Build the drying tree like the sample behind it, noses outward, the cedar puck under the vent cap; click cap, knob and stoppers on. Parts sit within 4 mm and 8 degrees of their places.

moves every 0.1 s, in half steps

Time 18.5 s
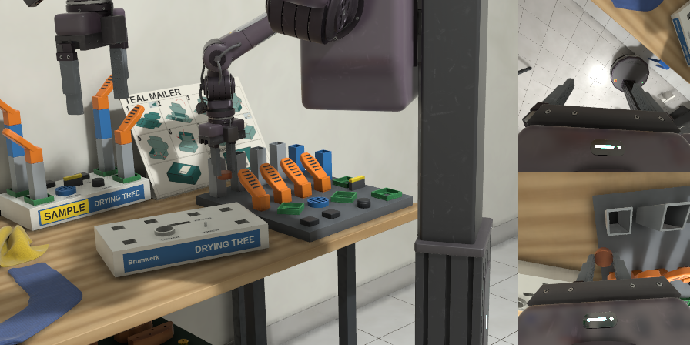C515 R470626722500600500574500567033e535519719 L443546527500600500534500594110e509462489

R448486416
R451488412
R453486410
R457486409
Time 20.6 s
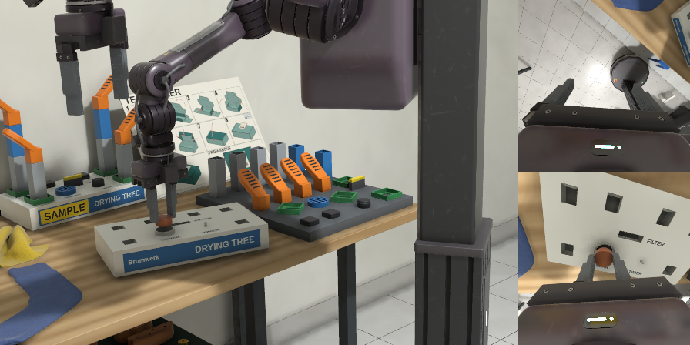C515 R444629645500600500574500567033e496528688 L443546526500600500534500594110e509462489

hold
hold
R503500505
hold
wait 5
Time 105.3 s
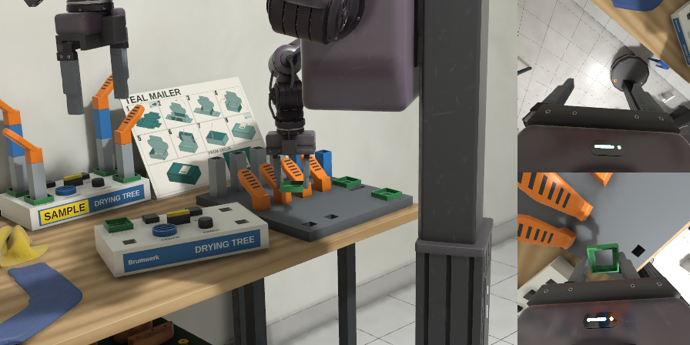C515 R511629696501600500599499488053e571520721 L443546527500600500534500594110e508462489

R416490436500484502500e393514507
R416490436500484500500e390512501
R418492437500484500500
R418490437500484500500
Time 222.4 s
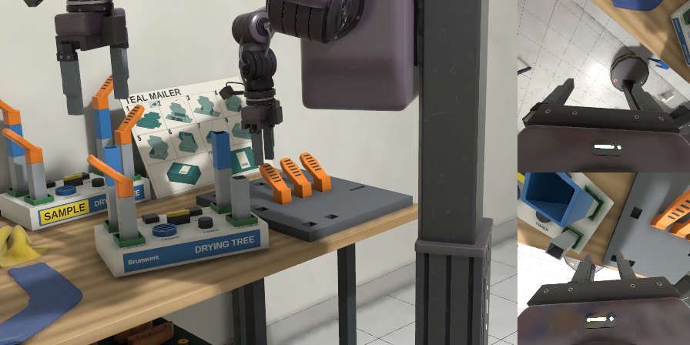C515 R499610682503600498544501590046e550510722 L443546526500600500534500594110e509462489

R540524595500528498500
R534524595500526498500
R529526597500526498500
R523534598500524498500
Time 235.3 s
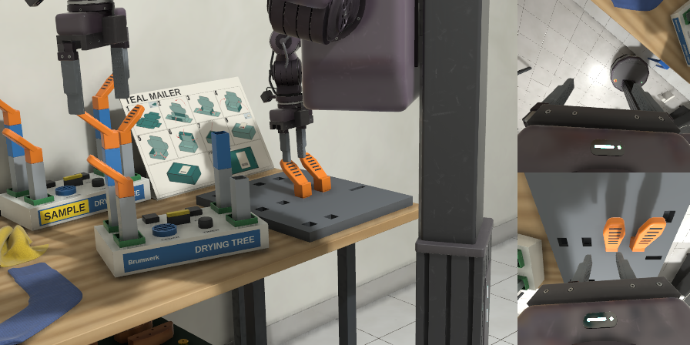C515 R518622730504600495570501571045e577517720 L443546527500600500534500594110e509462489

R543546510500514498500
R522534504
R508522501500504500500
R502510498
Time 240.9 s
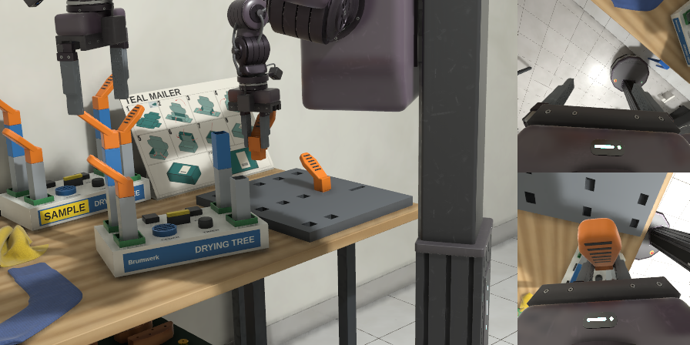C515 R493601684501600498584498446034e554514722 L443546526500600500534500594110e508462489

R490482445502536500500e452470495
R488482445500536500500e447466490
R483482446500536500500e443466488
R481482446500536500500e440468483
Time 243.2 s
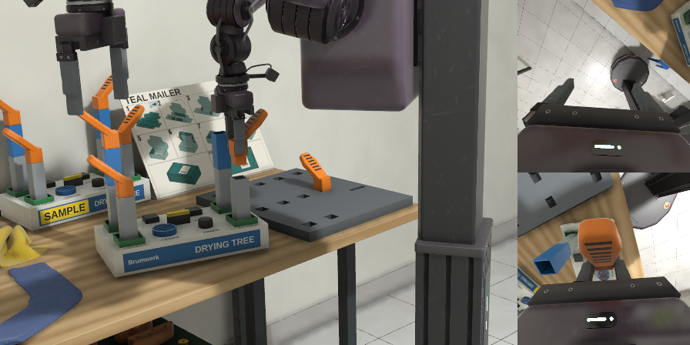C515 R483597659500600500540500408034e525500713 L443546526500600500534500594110e509462489

hold
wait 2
R502516500
R502534500
R502532500
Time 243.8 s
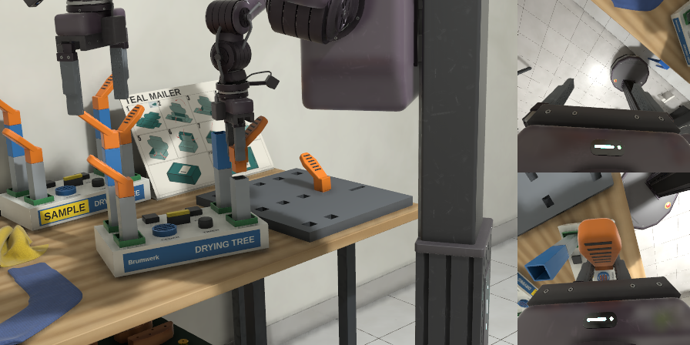C515 R483602659500600500540499408034e524502713 L443546526500600500534500594110e509462489

R502522502
R502518502
R504516499
R502518498
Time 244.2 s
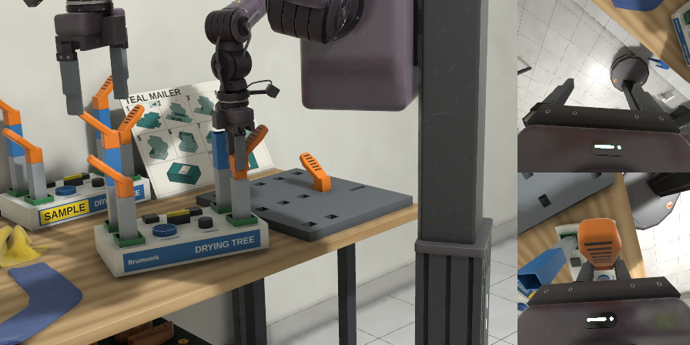C515 R483606659500600500540500408034e523504713 L443546526500600500534500594110e509462489

R500520500
R502520500
R502516500
R502510500
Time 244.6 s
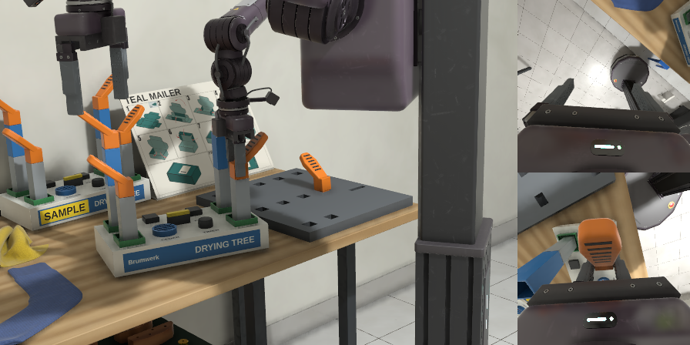C515 R483609659500600500540500408034e521506712 L443546526500600500534500594110e509462489

hold
hold
hold
R502506500500500500510
R502506500500500500509
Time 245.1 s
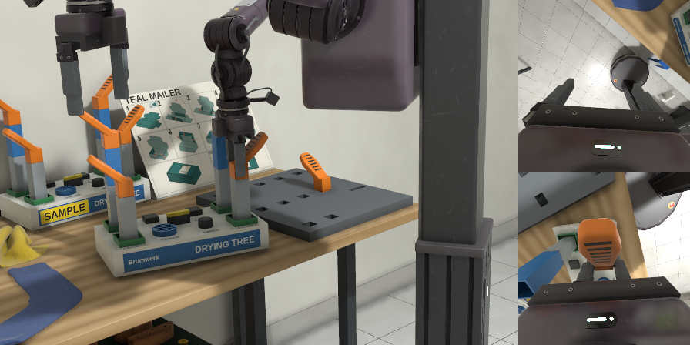C515 R483609659500600500540500408033e521506712 L443546526500600500534500594110e508462489

hold
hold
hold
hold
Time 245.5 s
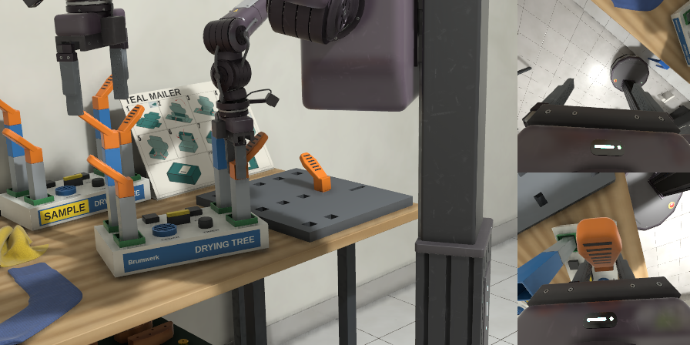C515 R483611659500600500540500408042e521507712 L443546526500600500534500594110e508462489

R504494501
R504472501
R504446501e515468505
R502418500e523456506
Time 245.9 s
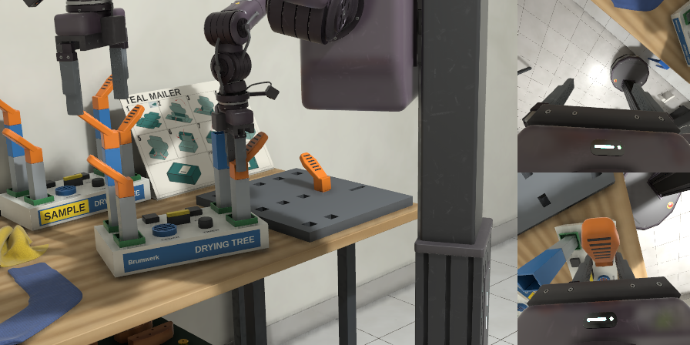C515 R483605659500600500540500408042e523503713 L443546526500600500534500594110e509462489

R502400502500498500500e528448503
R502400513500488500500e535434498
R499410530500478500500e544442502
R497444560498470498500e552476513
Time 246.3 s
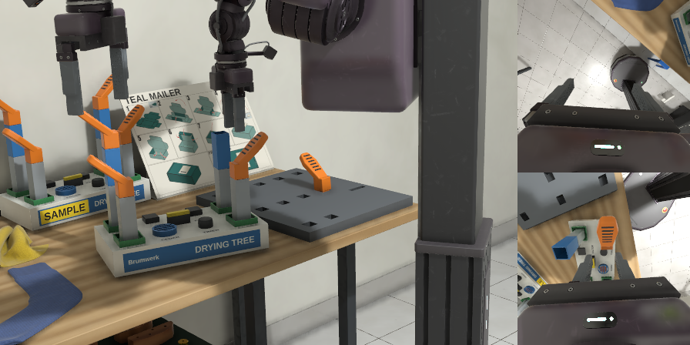C515 R483586661499600500546500411042e532491713 L443546526500600500534500594110e509462489

R498482589498466498503e557506522
R501508596498464500500e553518522
R506522591500464500500e544520518
R510530581500464500500e536522515
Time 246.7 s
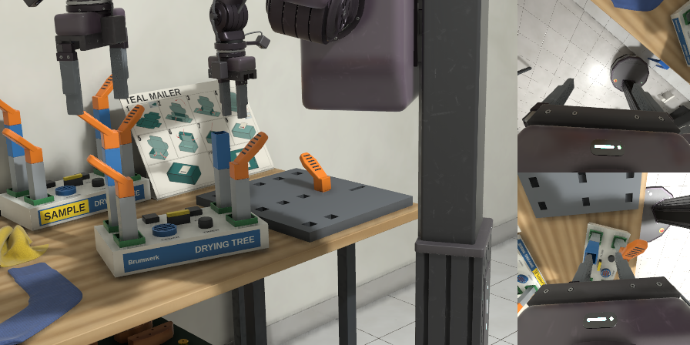C515 R483583682501600498570498428046e544494718 L443546527500600500534500594110e508462489

R514532572500462500500e532522512
R517532566500462500500e529520509
R519532562500464500500
R522534559500464500500
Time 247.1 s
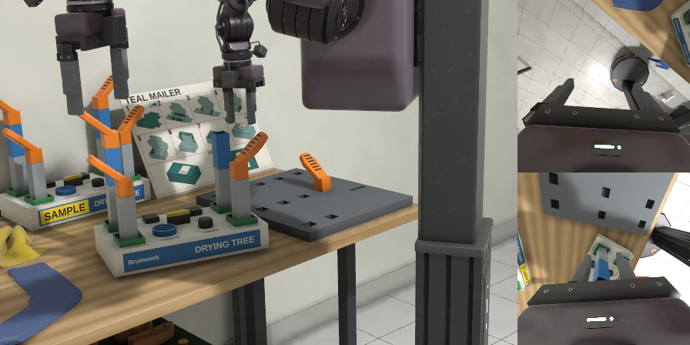C515 R486591697502600498587497451045e552499720 L443546526500600500534500594110e509462489

R524536557498462500500
R525534555498462502500
R527532552500464502500e530530505
R532534548500464502500e530534503
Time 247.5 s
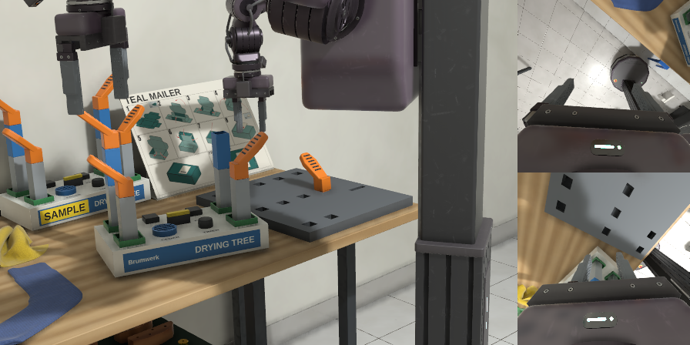C515 R491599710502600497597497477045e558505722 L443546527500600500534500594110e509462489

R536534547500462500500e530532503
R538534547500462500500e528530501
R541534546498464502500
R543534544498464502500
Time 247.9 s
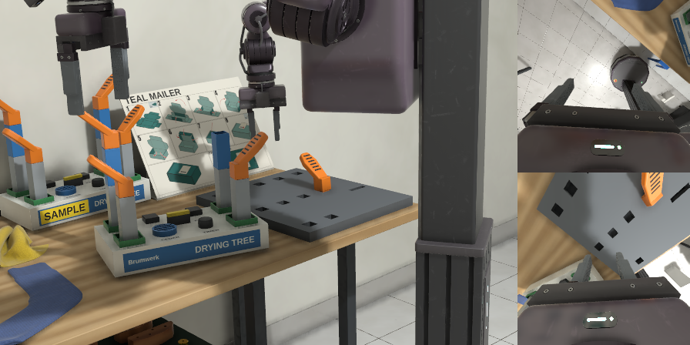C515 R499607720503600496600497505045e566511722 L443546527500600500534500594110e509463489

R545534543500462502500
R551536542500462500500
R556536540498464500500
R560538539498464502500
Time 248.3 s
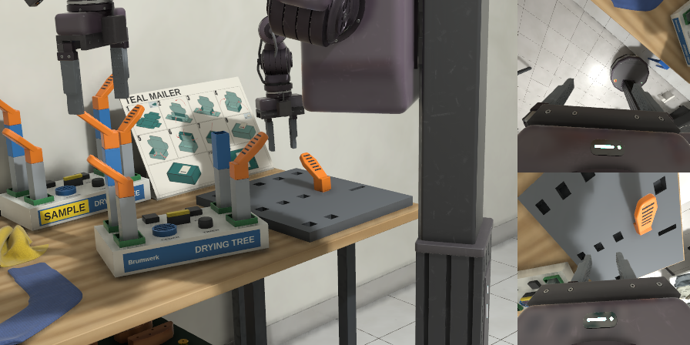C515 R510615730504600495594498533045e574515721 L443546527500600500534500594110e509463489

R566540538498464502500
R572540539500462502500e534508490
R575540538500464502500e534504490
R568534528498470502500e528502493
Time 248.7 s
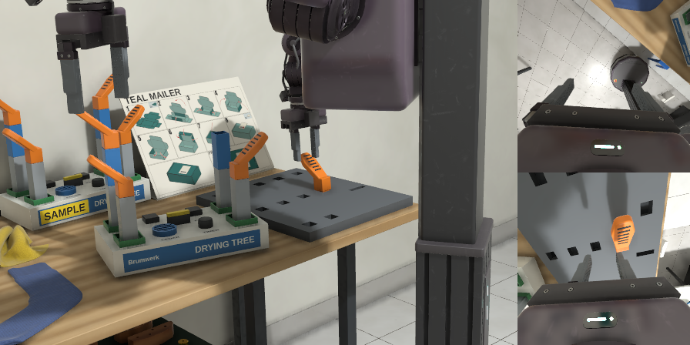C515 R526624739504600495582500558045e582518718 L443546527500600500534500594110e508462489

R557528520498478500500e519502493
R536518513500486500500e511500498
R519512506e504498501
R506504501502498500500e500498502
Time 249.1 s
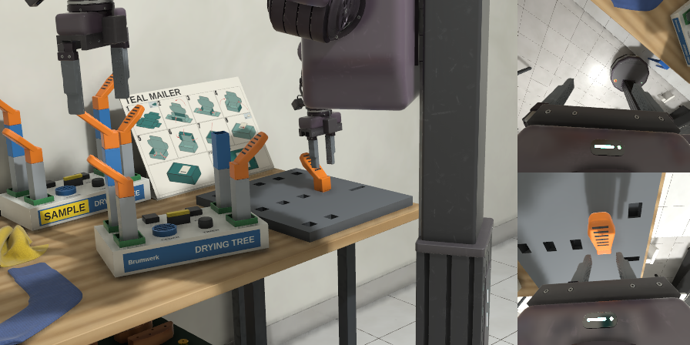C515 R534629743504600494574501567045e585518717 L443546527500600500534500594110e508462489

R502500498e500500502
Re498498502
hold
hold
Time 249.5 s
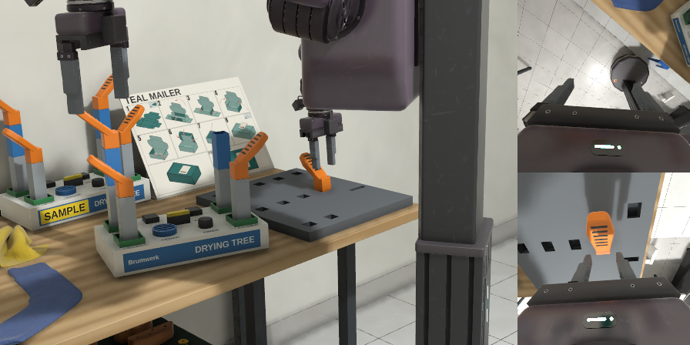C515 R535630743504600495574500567045e585518717 L443546527500600500534500594110e508462489

R500498498
hold
R498498498
R499498496
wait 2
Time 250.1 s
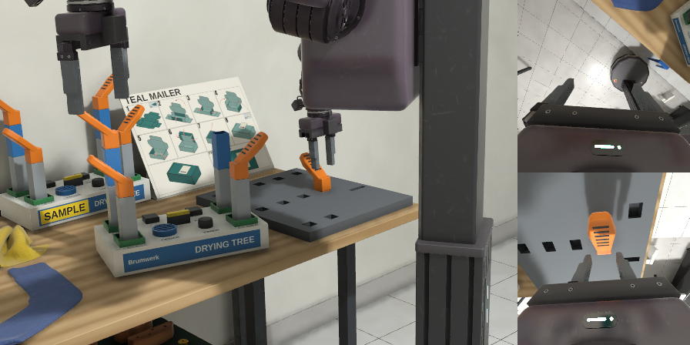C515 R534630743504600495574500567045e585518717 L443546527500600500534500594110e508462489

hold
hold
R500498498
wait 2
R500512498
R500528498
R502544498
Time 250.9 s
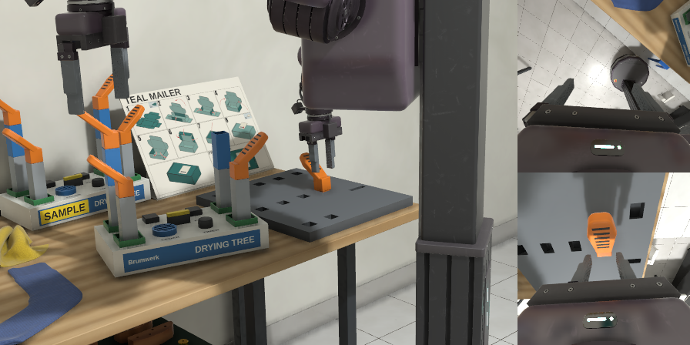C515 R534632743504600495574500567045e583518718 L443546527500600500534500594110e508462489

R502552500
R500544498
R500528498
R502512498e492506501
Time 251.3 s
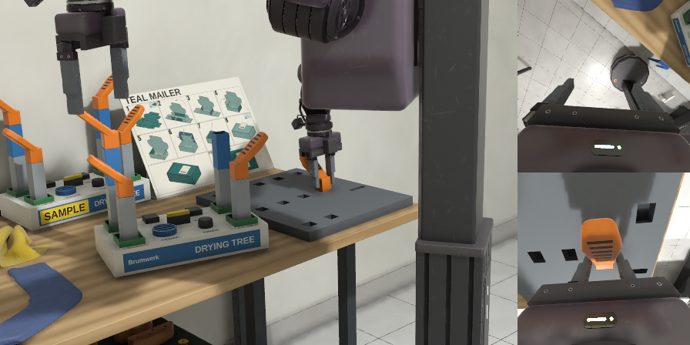C515 R534643743505600495574500567045e576519720 L443546527500600500534500594110e508462489

Re498506500
hold
R500498498500500502460
R500500498500500500460
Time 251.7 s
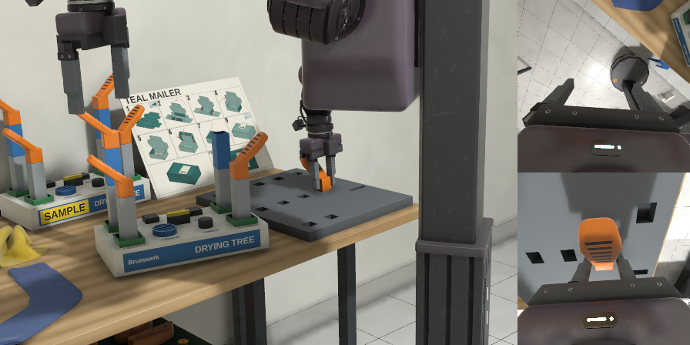C515 R534643743504600495574501567045e576519720 L443546527500600500534500594110e508462489

R500498498500500500460
R500498498
R502498498500500500463
hold
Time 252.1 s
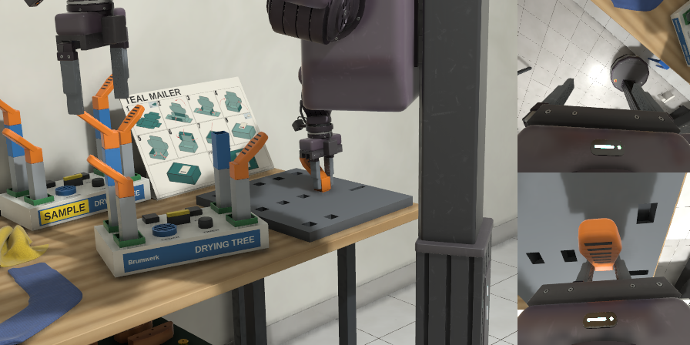C515 R534643743504600494574501567034e576519720 L443546527500600500534500594110e508462489

R502494498
R500472498
R500446498
R502420498
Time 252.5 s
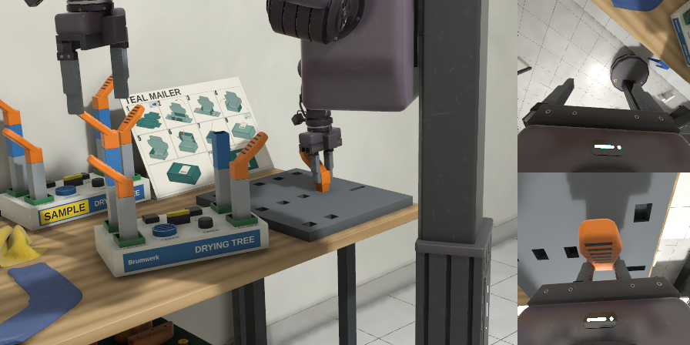C515 R534637743504600495574501567034e580518719 L443546527500600500534500594110e508462489

R499404496500502500500
R481406494500514500500
R463420493500528498500
R445436490503534496500
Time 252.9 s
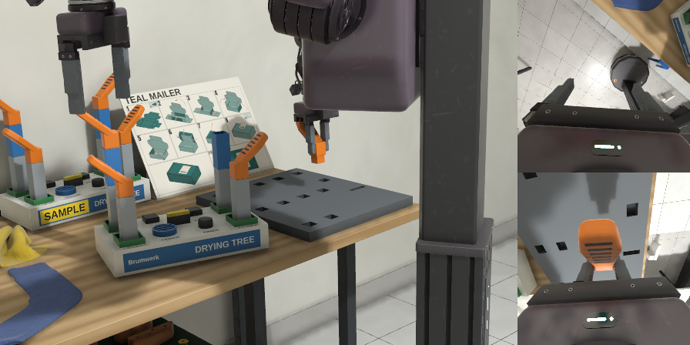C515 R530618742503600495581501559034e587517716 L443546526500600500534500594110e508462489

R433448486502534498500
R432458482502534498500
R437462478502536498500
R441464477502536500500
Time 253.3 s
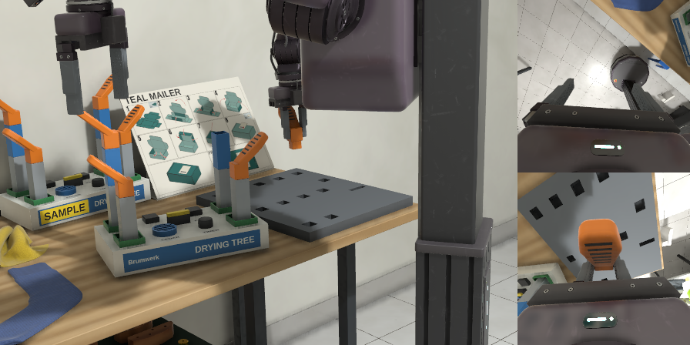C515 R515608739504600496594498535034e579516719 L443546527500600500534500594110e508462489

R443466476502536500500
R446466472502536500500
R448468470502534498500
R453470469502534498500
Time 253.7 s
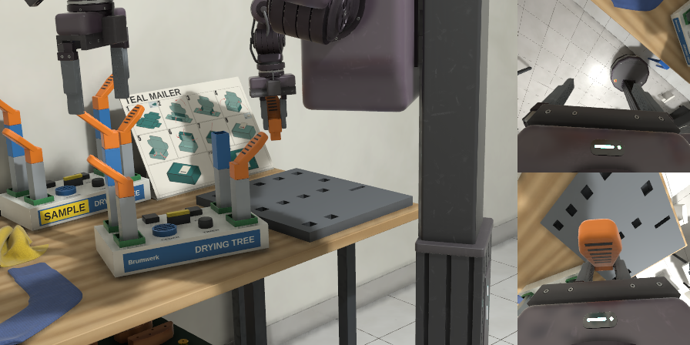C515 R503601733503600496600498508034e570515721 L443546527500600500534500594110e509462489

R457470468502536500500
R459468466502536500500e465480504 Le496500499
R462468465500536500500e461470501
R462468463502536500500e463476502
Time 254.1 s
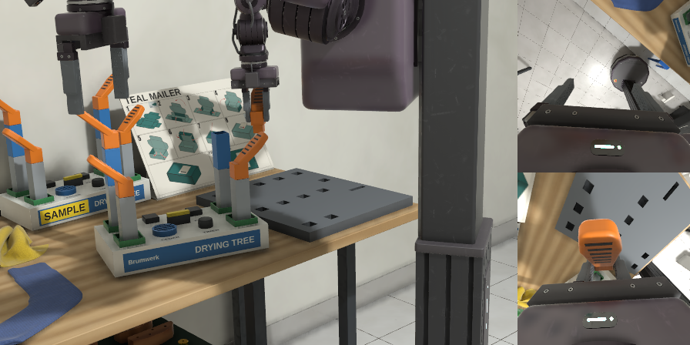C515 R494595727502600497599497484034e563511722 L443546527500600500534500594110e509462489

R465470459502534500500e464480500
R467470458502534500500e462474497
R469468456500536500500e462470495
R472468454500536500500e466476496
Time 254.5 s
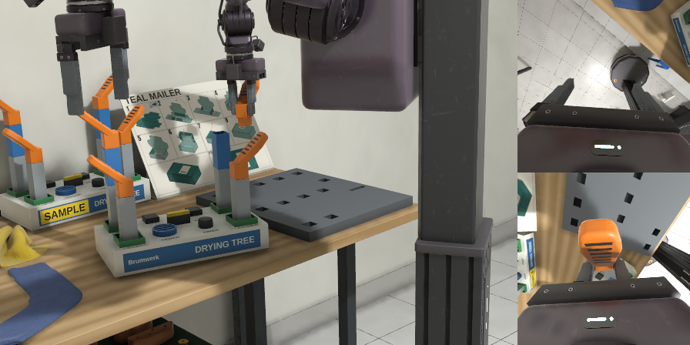C515 R486589718501600498591498458034e556506722 L443546527500600500534500594110e508463489

R472468450502536500500e463474493
R475468447502536500500e463470491
R476466443500536500500e463468489
R478466439500536500500e464464487
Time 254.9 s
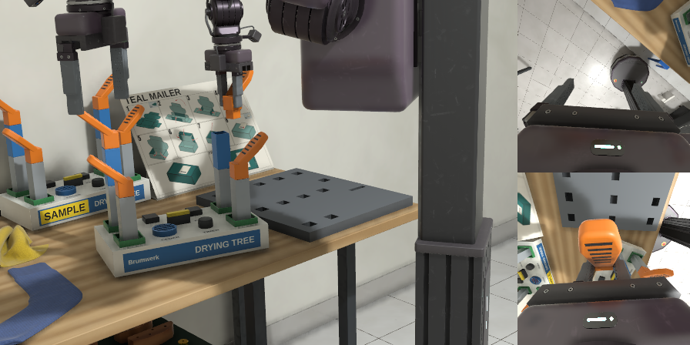C515 R479581706501600499573498432034e549500720 L443546526500600500534500594110e509463489

R479466435502536500500e462454483
R481468427500534500500e461446477
R484472422500534500500e462450475
R488488429500530502500e464462475
